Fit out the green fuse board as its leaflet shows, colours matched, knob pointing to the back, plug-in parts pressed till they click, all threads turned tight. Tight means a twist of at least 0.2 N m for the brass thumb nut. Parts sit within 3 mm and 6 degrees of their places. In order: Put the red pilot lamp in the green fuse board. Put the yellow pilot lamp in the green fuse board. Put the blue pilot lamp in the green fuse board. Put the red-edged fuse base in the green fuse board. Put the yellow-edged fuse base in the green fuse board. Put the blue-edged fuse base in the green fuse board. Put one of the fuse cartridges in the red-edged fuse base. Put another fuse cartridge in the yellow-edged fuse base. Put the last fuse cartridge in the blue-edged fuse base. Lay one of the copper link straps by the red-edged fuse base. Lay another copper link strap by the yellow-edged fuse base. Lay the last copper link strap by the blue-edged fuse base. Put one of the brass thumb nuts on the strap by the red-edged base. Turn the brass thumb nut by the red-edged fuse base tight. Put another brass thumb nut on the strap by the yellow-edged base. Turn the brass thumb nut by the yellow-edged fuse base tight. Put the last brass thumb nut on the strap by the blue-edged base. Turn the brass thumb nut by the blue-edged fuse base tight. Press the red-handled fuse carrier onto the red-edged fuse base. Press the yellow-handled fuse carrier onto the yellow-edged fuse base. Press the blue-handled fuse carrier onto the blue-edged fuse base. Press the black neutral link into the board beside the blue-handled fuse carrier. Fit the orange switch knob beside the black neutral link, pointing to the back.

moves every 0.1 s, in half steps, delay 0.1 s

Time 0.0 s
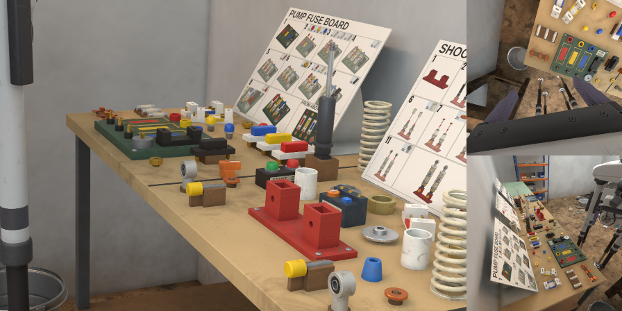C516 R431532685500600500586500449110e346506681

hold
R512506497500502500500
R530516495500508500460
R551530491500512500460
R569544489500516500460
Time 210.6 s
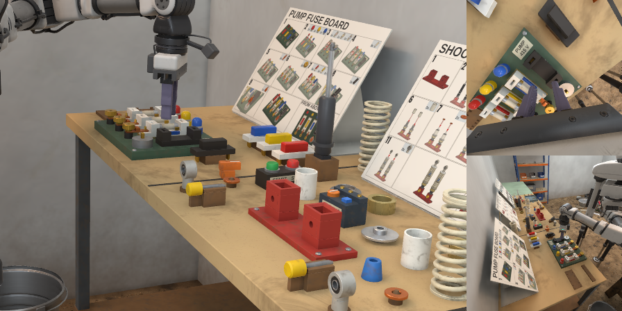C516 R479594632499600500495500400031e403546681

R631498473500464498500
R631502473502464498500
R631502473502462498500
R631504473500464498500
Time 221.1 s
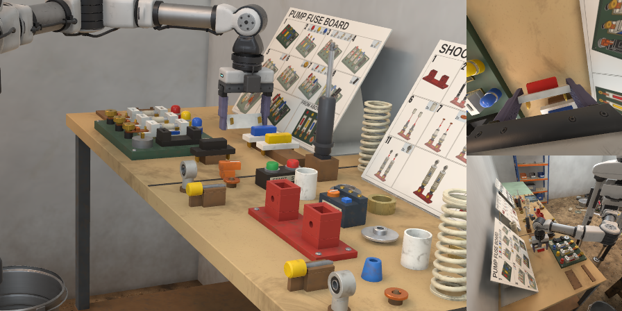C516 R511607662500600501593500536084e421548675

R500504498
hold
hold
hold
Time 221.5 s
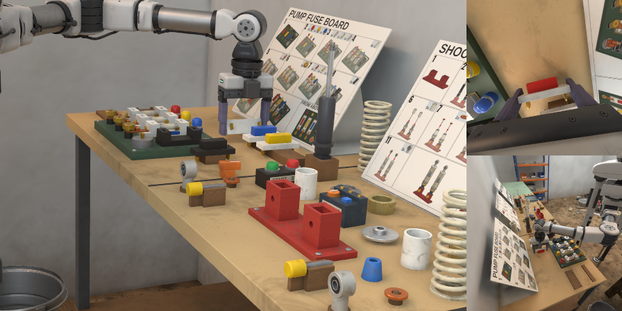C516 R511608662500600501593499536084e421548675

hold
R500504500
R500510500500502498500
R500512500
R500510500
R502508500
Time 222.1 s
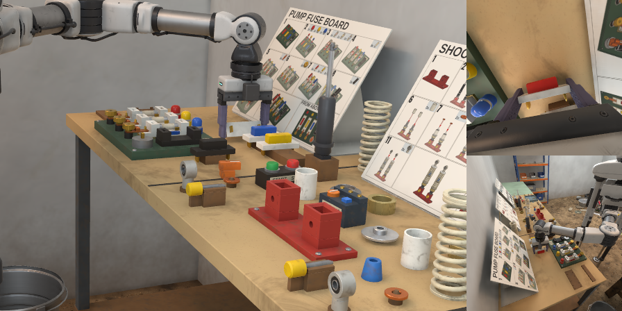C516 R511610662501600501594499535084e420549675

R500506500
R500504500
hold
hold
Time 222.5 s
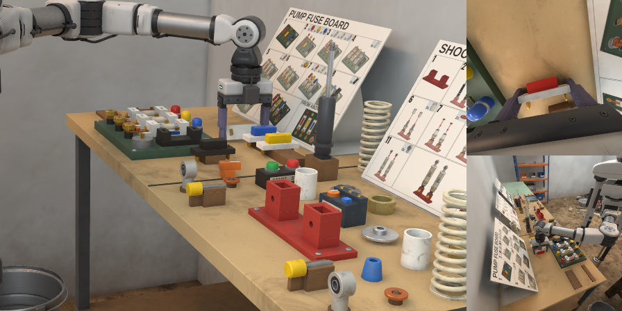C516 R511611662501600501594499535084e421550675

hold
R500500500500500500513
hold
hold
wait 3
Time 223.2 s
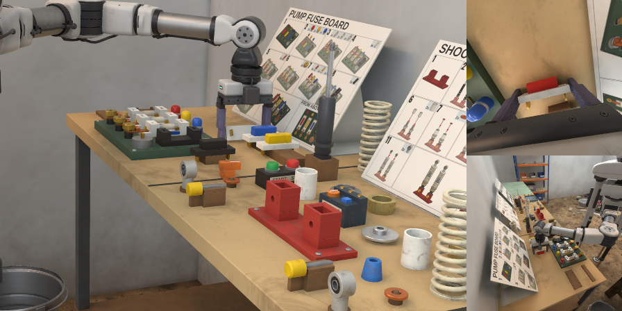C516 R511611662501600501594499535097e421550675

R500496500
R500488498
R500480498
R500472500
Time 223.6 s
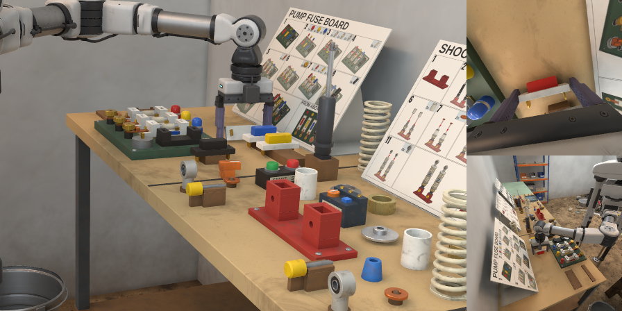C516 R511610662501600501594499535097e421549675

R500468502498500500500
R498464502496500499500
R498470502489500496500
R498482502478498493500
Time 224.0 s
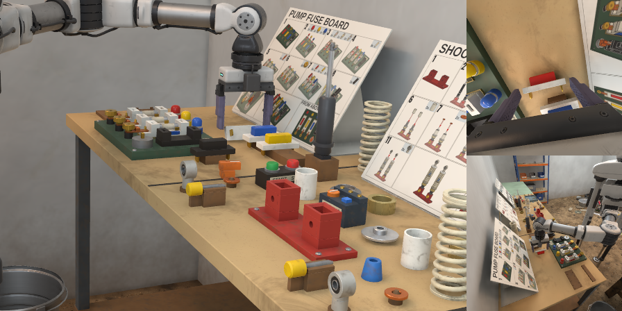C516 R511602662502600498594499535097e419546676

R499494504471498488500
R497498505466498487500
R497498505466500487500
R499500504466500487500
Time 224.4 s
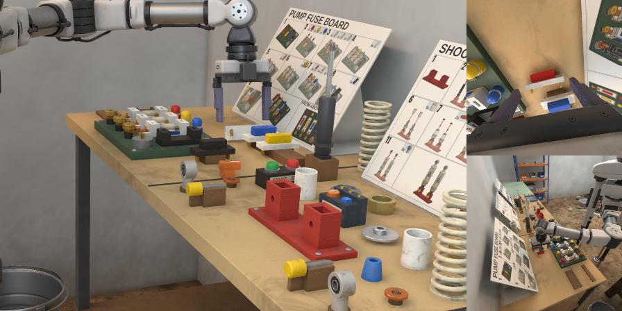C516 R511601663509598480593499537097e415552678

R497500507464498487500
R497500505464498487500
R497500505466498485500
R497500507466498485500
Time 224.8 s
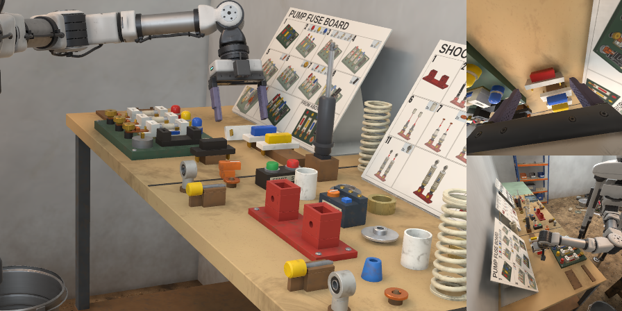C516 R510601664520586453593499538097e409563679

R497500507466500487500
R497500507466500487500
R497500507466498487500
R495502507466498485500
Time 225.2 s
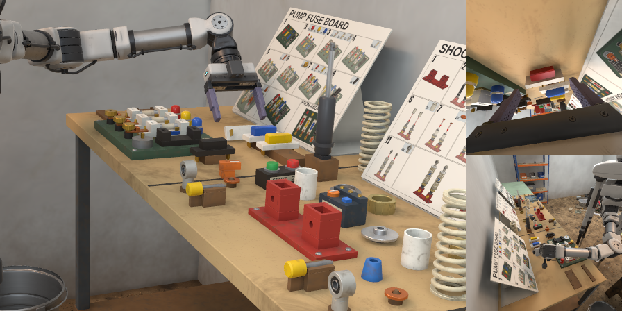C516 R510600666527572436592499538097e407571678

R497502507466500487500
R497504507469500488500
R497508507475498489500
R496516509482498492500
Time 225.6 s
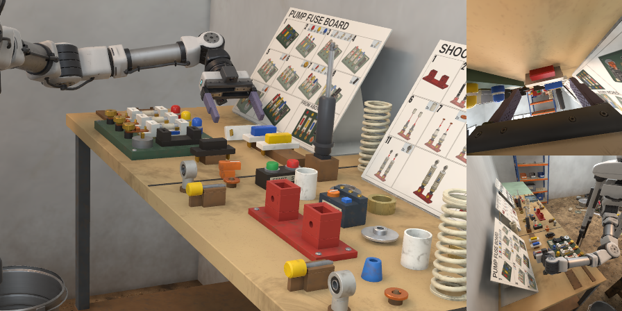C516 R509601667535549420592499539097e407581675

R497518507489500494500
R500514502
R500508500498500500500
R500502500
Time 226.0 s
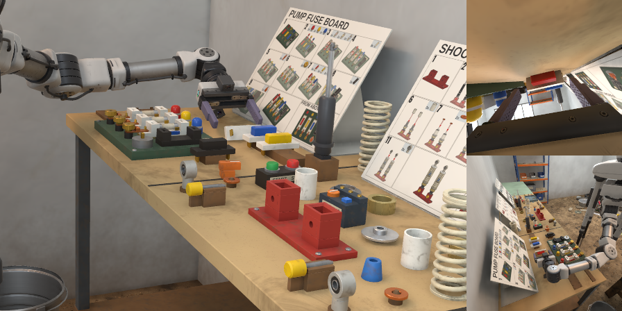C516 R508604669536541417592499540097e407584674

R500500500500500500500
hold
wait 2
R503502493500502500500
R507504484500504500500
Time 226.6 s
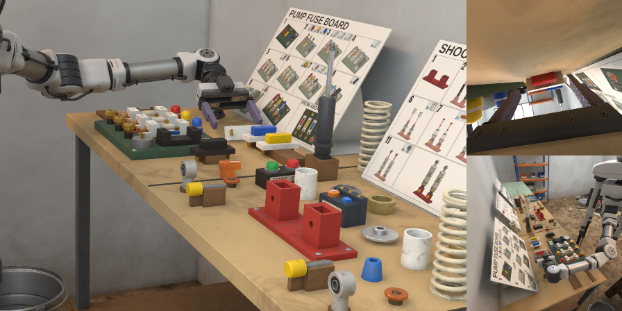C516 R508604669536541416592499540097e407584674

R509508477
R509510475
R511512475
R511514475
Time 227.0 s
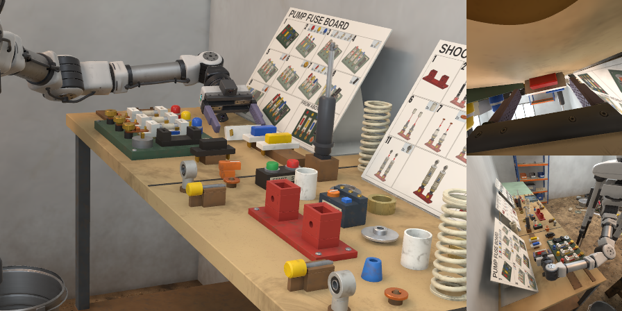C516 R510606664535541416593499538097e408585673

R508510482
R504504491
hold
hold
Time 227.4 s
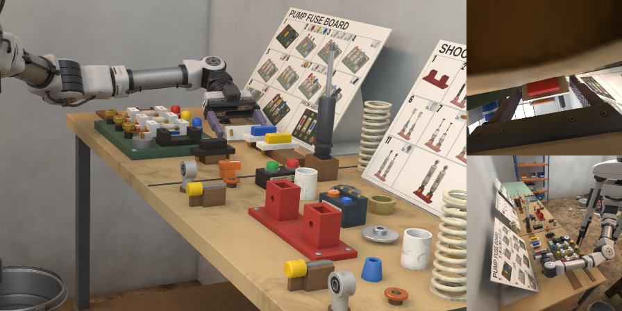C516 R512608661535541416593499538097e409587672

R500500500500500500460
R500500500500500500460
R500500500500500500460
hold
R498500500500500500460
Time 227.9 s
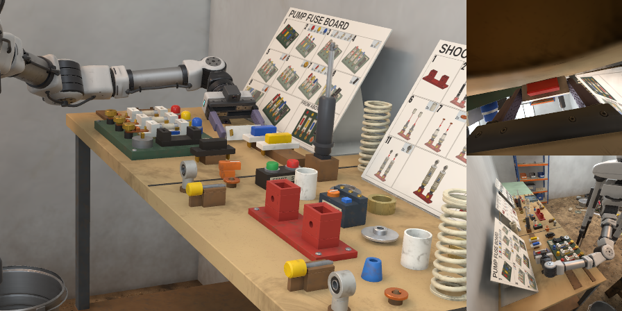C516 R512608660535541416593499538084e409587672

R498500500500500500490
R500500500500500500490
R500500500500500500490
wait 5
R500496500
R500492500
R500486500
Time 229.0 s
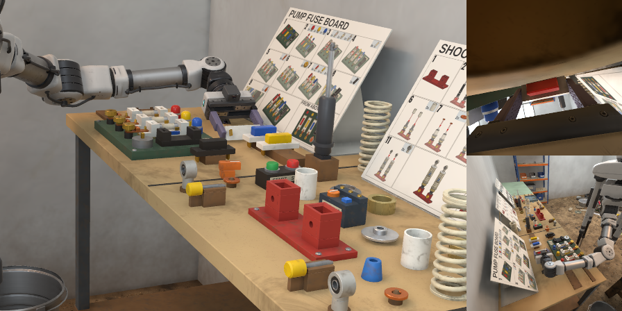C516 R512608660535541416592499538083e408587673

R500482500
R500474500
R500472500502500500500
R498482500507502503500
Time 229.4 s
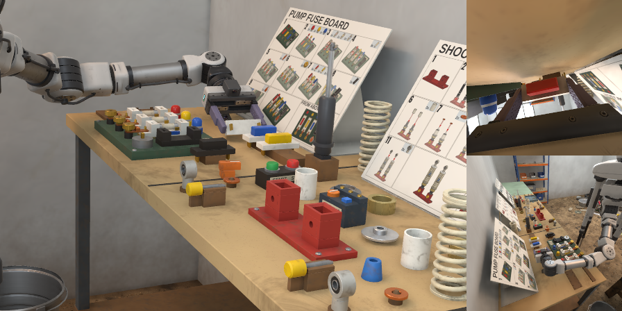C516 R512604661535541416592499538083e408585673

R498496502513504505500
R499504504520506508500
R499506504526508508500
R499506504531508510500
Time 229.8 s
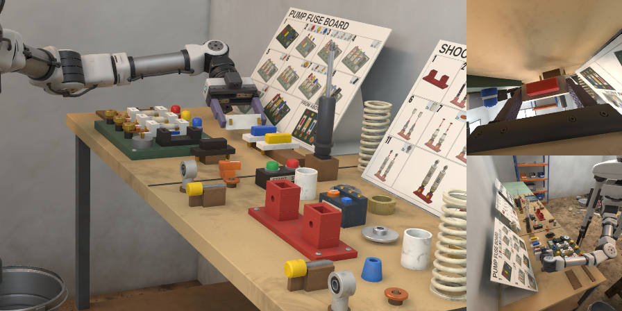C516 R511602661530553420594499535083e410579675

R497506507533508511500
R496506509533508511500
R498504509533510511500
R497504507533510509500
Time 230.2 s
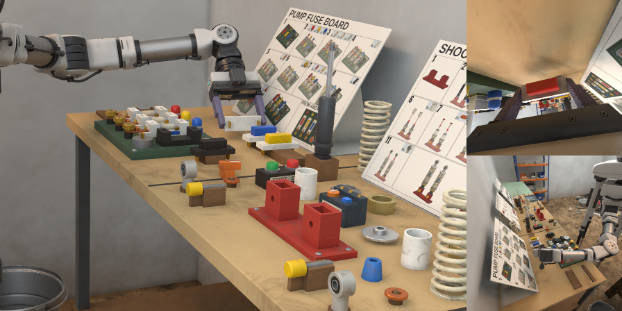C516 R511604663521572434596499529083e412570677

R497504507535508509500
R498504511535508509500
R498504511534510507500
R498502509534510507500
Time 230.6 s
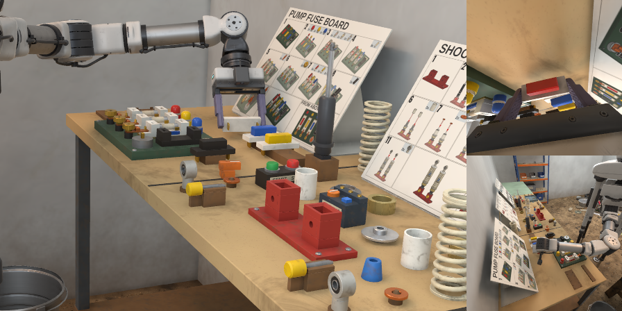C516 R510605664512586451597499522083e414564677

R498500509534508507500
R498500511534508507500
R500502510534510505500
R500500510534510505500
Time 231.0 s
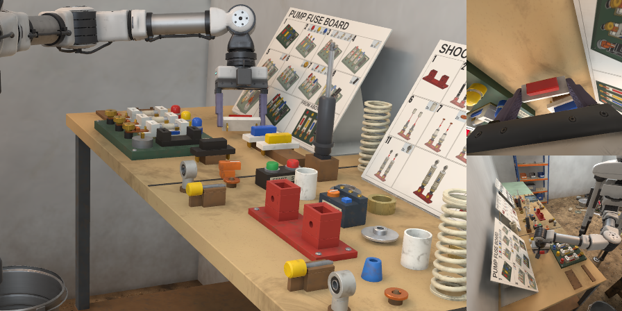C516 R510605666505596474599499515083e416556677

R500500510534508505500
R500498510535508502500
R500498510535508502500
R501496512535508502500
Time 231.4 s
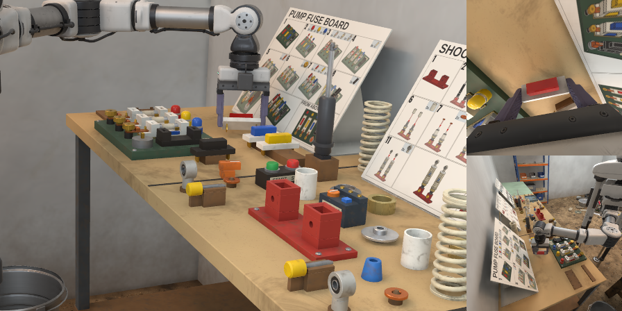C516 R510605669501600503600499508083e419548676

R501496512535510500500
R500496510535510500500
R500496510535508500500
R502496510535508500500
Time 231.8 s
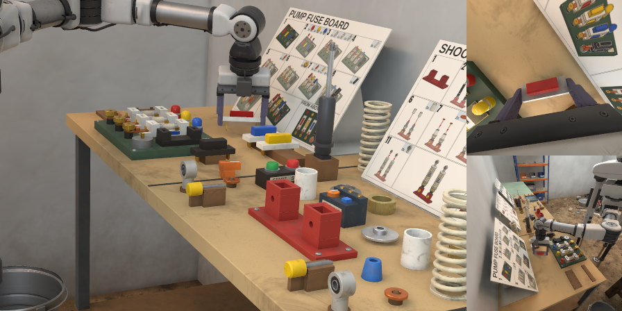C516 R510605671501597525600498501083e421543675

R502496510533508501500
R502494510534510499500
R502494508534510499500
R502492508532508497500
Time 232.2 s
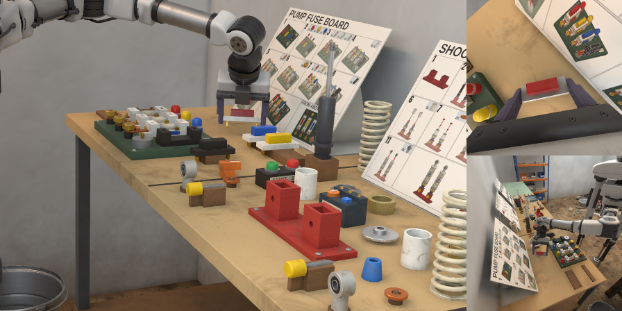C516 R511604673505585552600499493083e424537672

R504494507530506497500
R503494505524506499500
R503496503516504499500
R500500502510502498500
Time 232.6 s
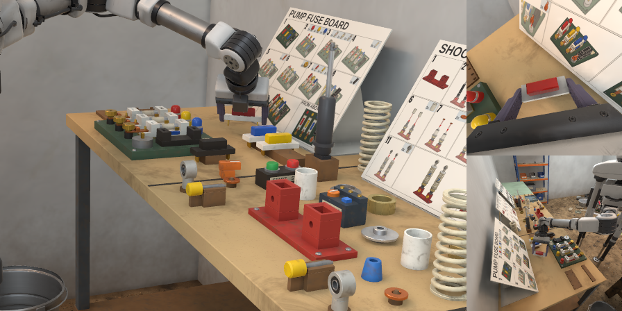C516 R511603675508573568599499488083e427534670

R500504502
R500506500
Re500510502
hold
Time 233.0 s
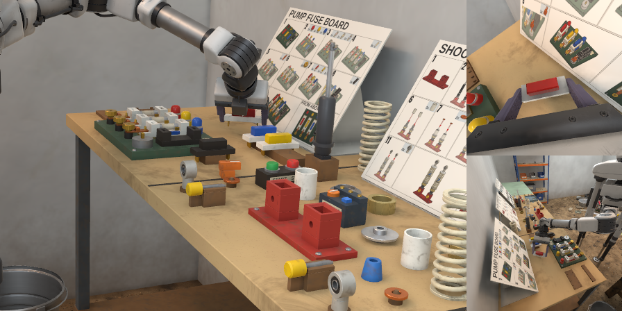C516 R511604675509571570599499488083e427535670

hold
hold
R500508498
R499516496
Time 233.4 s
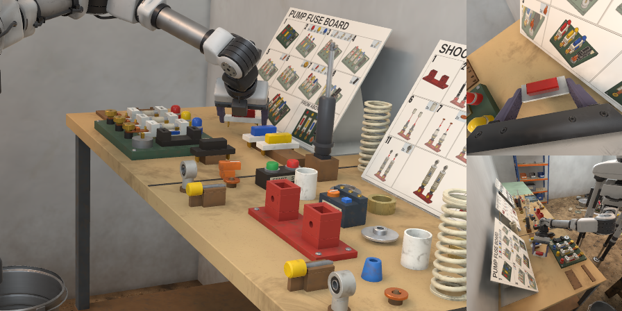C516 R511604675509571570599499488083e427535671

R500516498
R500512500500498500500
R500508500
R500506500
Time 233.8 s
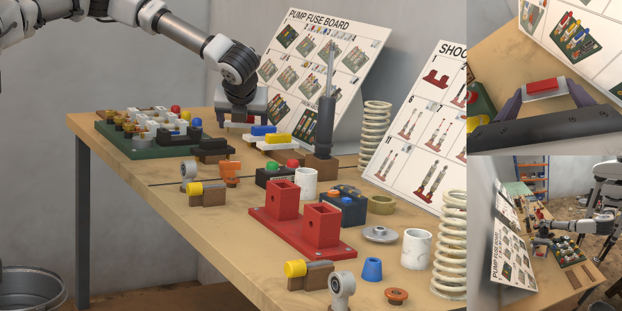C516 R511607675509571570599499489083e428537670

R500504500
hold
hold
R500500500498500500514
hold
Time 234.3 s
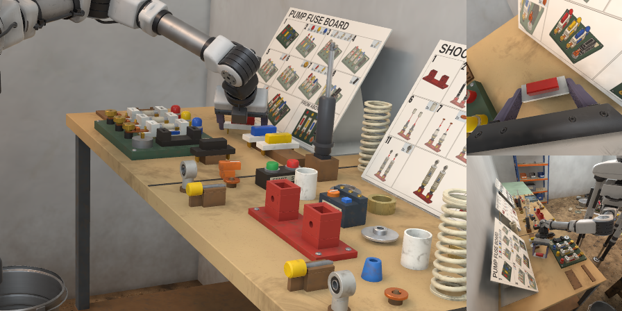C516 R511608675509571570599499489083e428538670

R500500500500500500500
hold
hold
hold
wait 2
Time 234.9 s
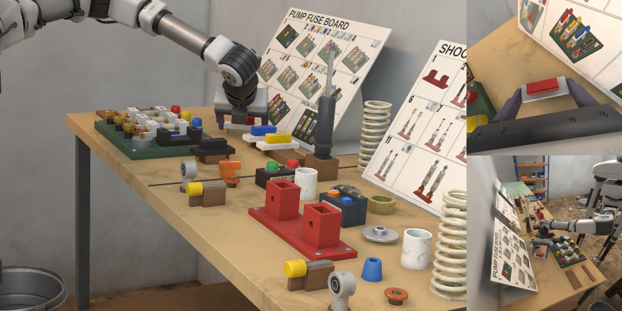C516 R511608675508571570599499489093e428538670

R500498498
R499492494
R499484488
R498480482
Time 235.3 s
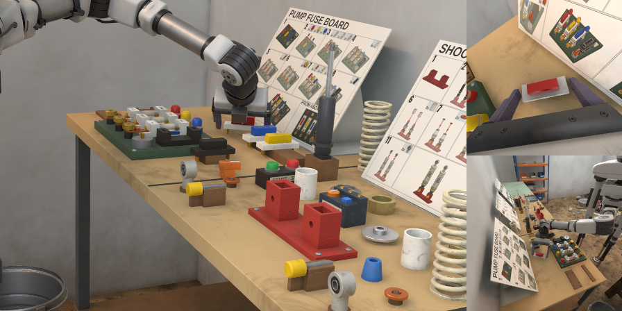C516 R511607674509571570599499489097e428537670

R499470484
R498458492
R498458498496492501500
R496466501488478501500
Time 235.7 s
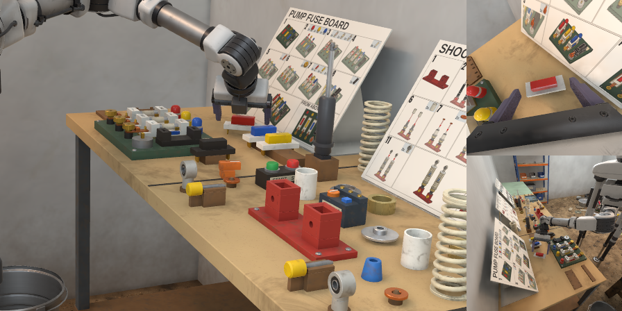C516 R511601671509571570599499488097e428533670

R495482503477454499460
R491496504466428495460e530512485
R492504502459414489460e527502484
R496502499457408481500e509502494
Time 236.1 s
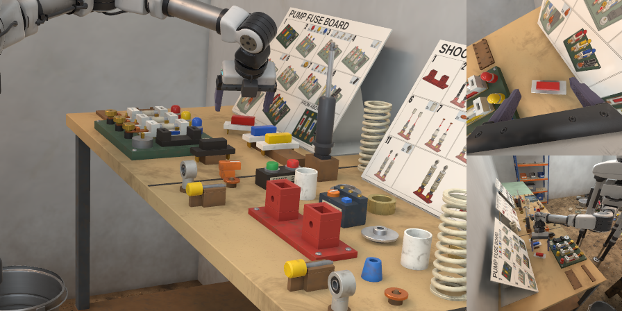C516 R509596672485584552595499530097e432534667

R500500498461406474500
R502502502466408469460
R505502503474414465462
R507500505482424465500
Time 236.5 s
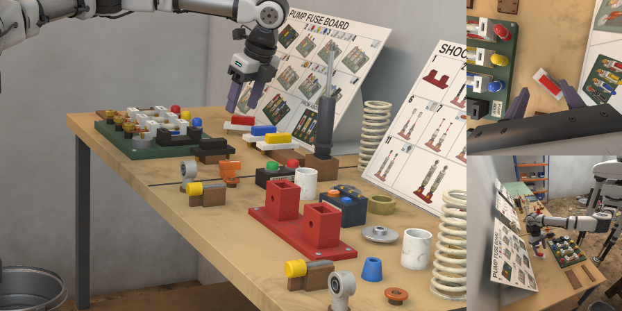C516 R509597671480596517560499580057e431537669

R507498505490438472500
R508500507493454477500
R505504505497470484500
R502506502
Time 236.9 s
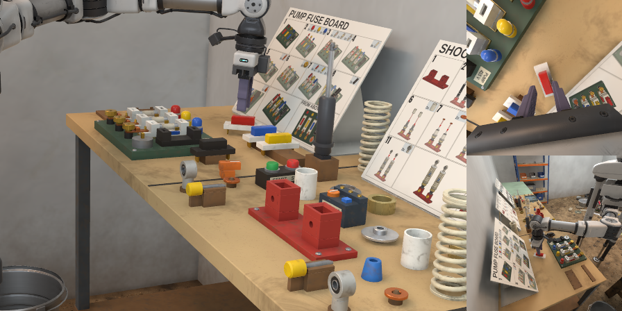C516 R511596673499600501514499599031e420540675

R500506500
hold
hold
hold
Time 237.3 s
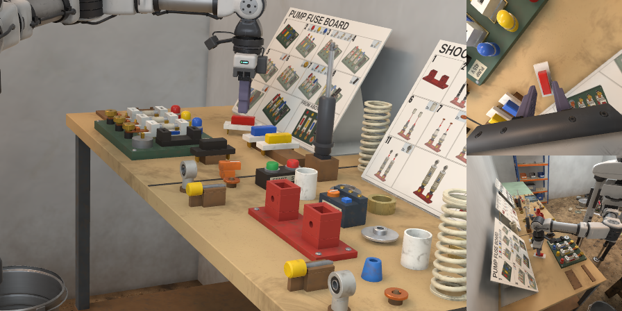C516 R511597673500600501511499599031e420540675

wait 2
R500512502
R501524504
R500532502
R500532500500500500469
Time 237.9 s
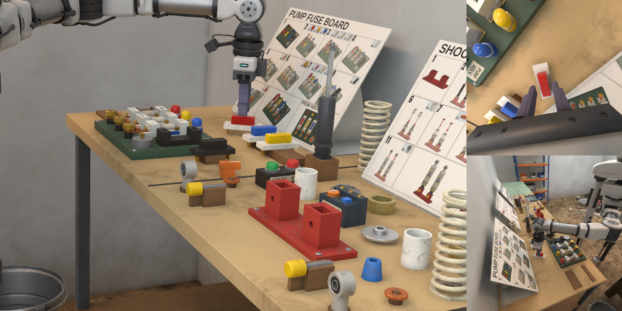C516 R511600673500600501511499599031e420542675

R500522500
R500512500
hold
hold
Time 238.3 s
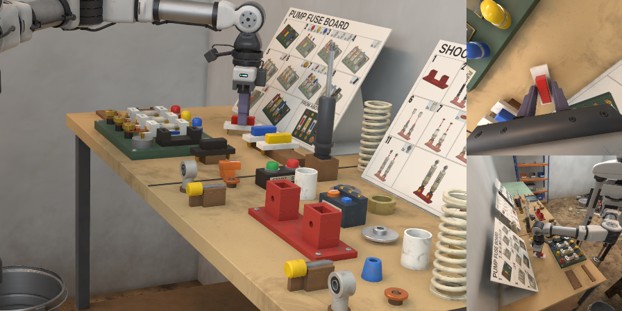C516 R511605673500600501511499599021e420544675

hold
R488482501500518500500
R471466500500540500500
R455454502500560500500
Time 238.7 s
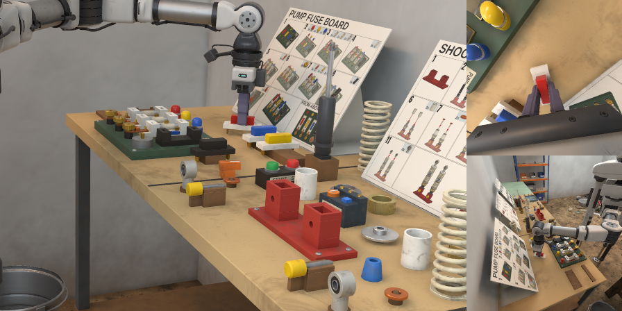C516 R509603673500600501520499598017e417542676

R445450502498578500500
R433454503498594500500
R425460502500606502500
R421466503500612502500
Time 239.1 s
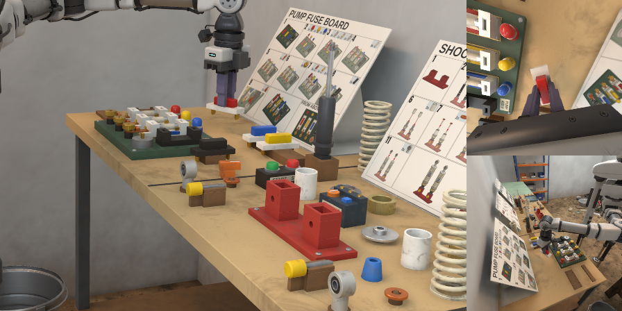C516 R499594674501600501566499575017e407539679

R421472503500612502500
R421480503500612500500
R420484501500612502500
R421490503500612502500
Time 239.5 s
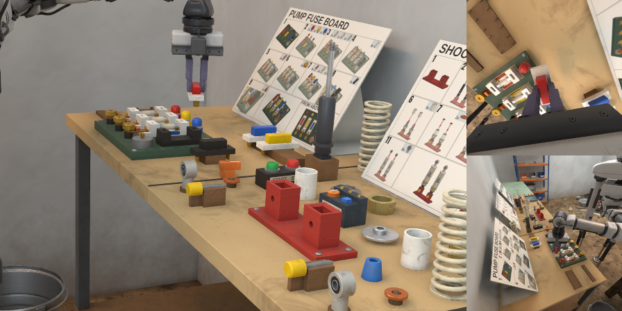C516 R479588674502600501600499490017e386539682

R423494503498610502500
R431500503498598502500
R441506501500584500500
R451514501500562500500
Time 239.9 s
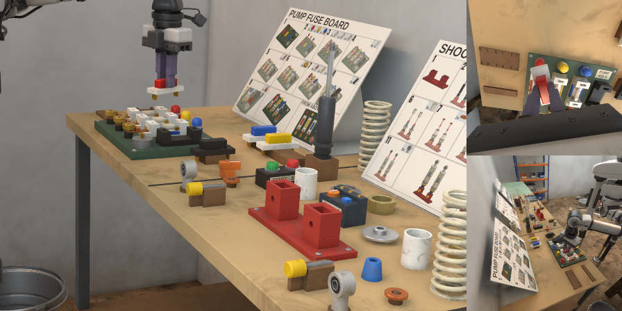C516 R464587675501600500565500424017e372542682

R463518500500538502500
R480516500500518502500
R494510501500506500500
R500504500
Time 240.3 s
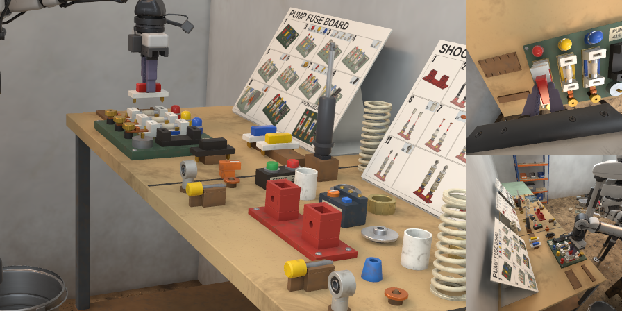C516 R457590675501600501544500410017e367545681

hold
R500500500
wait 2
R500506498
R500512498500502502500
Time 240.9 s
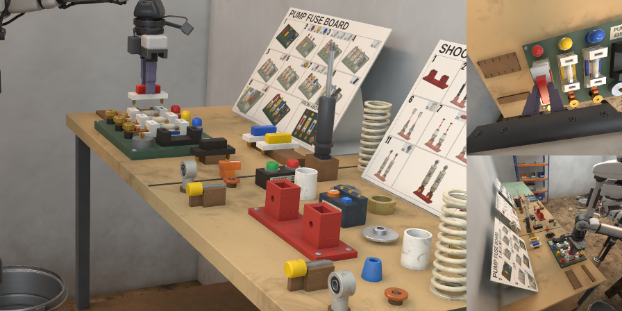C516 R457591675501600501544500410017e367545681

R500514500
R502510500
R500510500
R500512500
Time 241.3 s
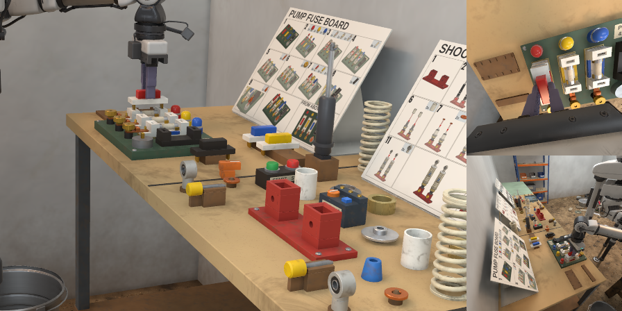C516 R457594675500600501543501410017e367547681

R500516500
R500518500
R500522500
R500526500
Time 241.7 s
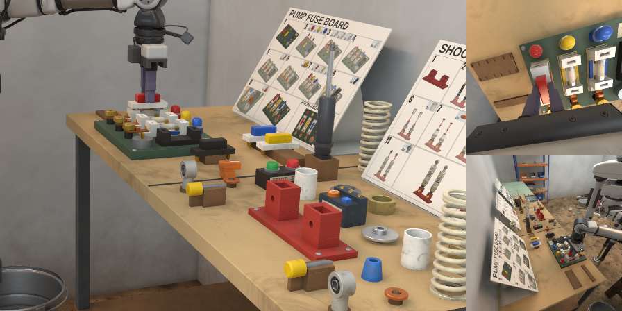C516 R457596674500600501543501410017e367548681

R500530502
R500530500
R500530500500500500500
hold
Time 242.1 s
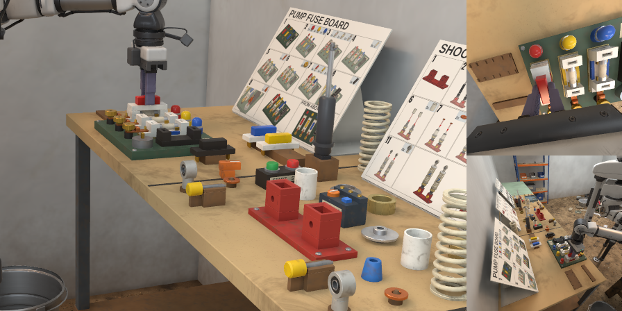C516 R457597675501600501543501410018e367548681

hold
R500518500
R500506500
R500500500
R500498500
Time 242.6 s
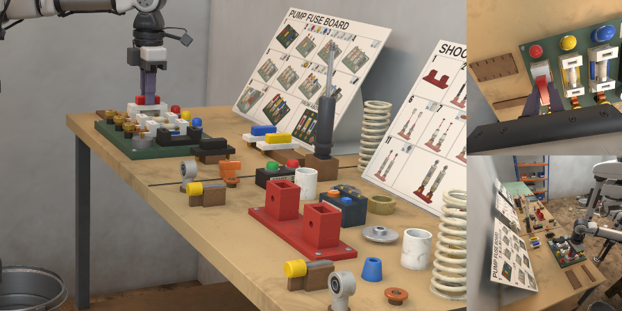C516 R457597675501600501543501410017e366548681

hold
hold
R502498500498500502510
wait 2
R500498500
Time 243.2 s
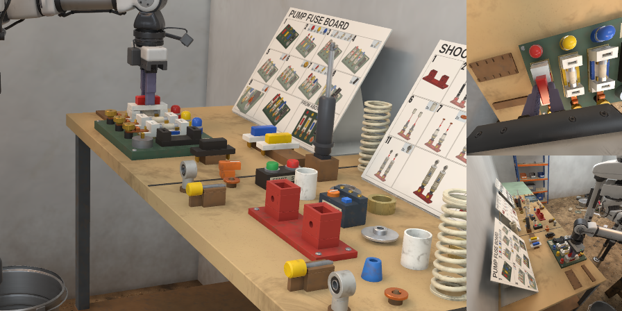C516 R457597675501600501543501410017e367548681

hold
R500500500500500500500
R500490500
R500470500
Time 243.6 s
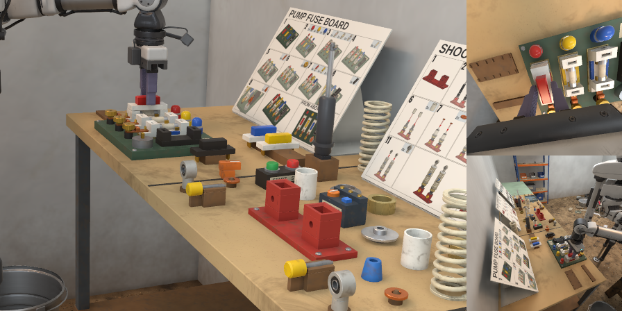C516 R457596675500600501543501410027e367547681

R507458496
R522462487
R545476474500502500504e555492506
R575490459
